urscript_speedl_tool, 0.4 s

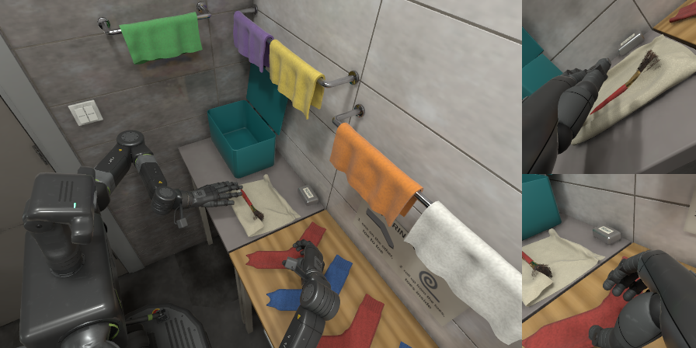R 93 826 441, -49 74 47, 60 -11 80, 47, tips 15 16 124, 21 78 125, 4 78 125, -13 78 121, -28 80 109. L -147 885 660, 38 91 20, -81 42 -41, 27, tips 56 -103 75, 26 -139 103, 5 -153 101, -18 -144 98, -40 -121 88. Base. Camera 1755, 0 73 69, 100 0 0

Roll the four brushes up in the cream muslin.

speedl(in_tool([0.000, 0.000, 0.000, 0.00, 0.00, 0.00]), a=5) # right
rq_move(130) # right
set_thumb([0.000, 0.000, 0.000]) # right
set_index([0.000, 0.000, 0.000]) # right
set_middle([0.000, 0.000, 0.000]) # right
set_ring([0.000, 0.000, 0.000]) # right
set_little([0.000, 0.000, 0.000]) # right
speedl(in_tool([0.001, 0.004, 0.005, 0.00, 0.00, 0.00]), a=5) # left
rq_move(182) # left
set_thumb([-0.010, -0.004, 0.001]) # left
set_index([0.000, -0.005, -0.005]) # left
set_middle([0.000, 0.000, 0.000]) # left
set_ring([0.000, 0.000, 0.000]) # left
set_little([0.000, 0.000, 0.000]) # left
set_base([0.000, 0.000, 0.000])
